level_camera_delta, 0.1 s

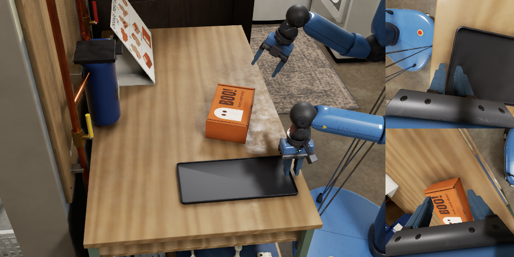R 269 870 1370, -36 93 9, 85 36 -37, 74. L 324 1016 1000, 0 100 0, -99 0 -11, 22. Base. Camera 1822, 1 65 76, 100 -1 0

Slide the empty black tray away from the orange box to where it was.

R500500500 L500507500500500500500 B500500500
